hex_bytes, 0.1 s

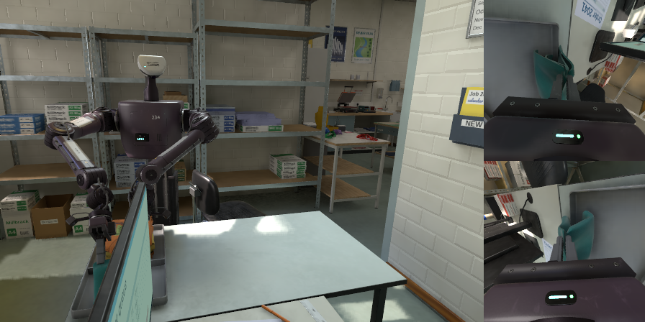R -420 526 831, 24 72 -65, -18 69 70, 5. L -324 527 855, 7 72 -69, 18 -69 -70, 8. Base. Camera 662, 0 24 97, 100 -2 0

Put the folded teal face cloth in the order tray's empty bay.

7FA8207DB7DA8077FCF3C7F67DA7DE8248037EDF01800800800
